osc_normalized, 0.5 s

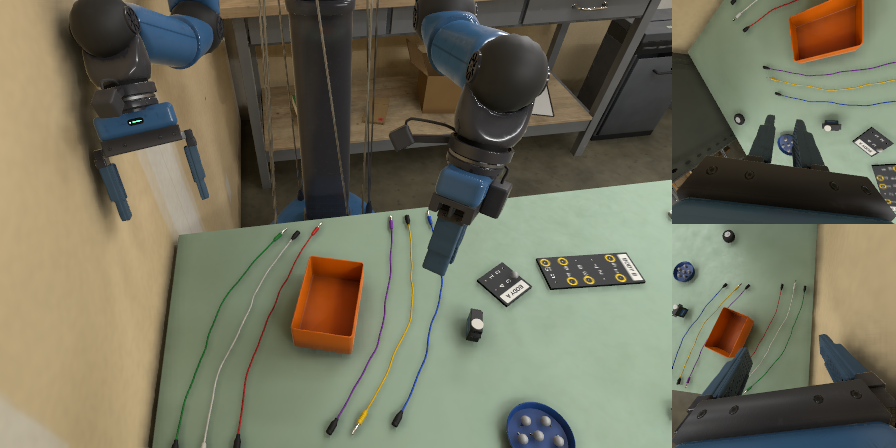R 609 -195 262, 49 20 -85, 38 -92 0, 94. L 699 172 249, 33 -20 -92, -79 48 -38, 27. Camera 1038 45 682, -67 -1 -74, 0 100 -1

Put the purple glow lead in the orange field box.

[-0.002, -0.001, 0.075, 0.000, 0.000, 0.000, -1.00, 0.186, -0.206, 0.012, -0.322, -0.026, 0.478, 0.43]
